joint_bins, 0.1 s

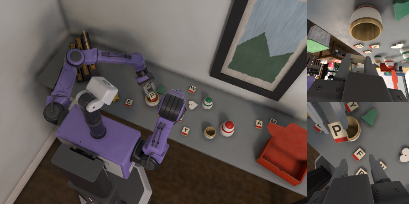R joints 160 4 4 129 45 -24 -80, 438 -162 138, 22 32 -92, 79 -61 -2, 54. L joints 104 18 62 81 -8 -69 106, 471 -60 136, -36 -57 -74, 79 -60 9, 35. Torso joints 676. Base. Camera -309 -397 1595, 44 18 -88, 41 -91 2

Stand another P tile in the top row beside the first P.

128 122 120 129 133 127 134 146 132 135 128 131 123 120 118 68 128 128 128 128
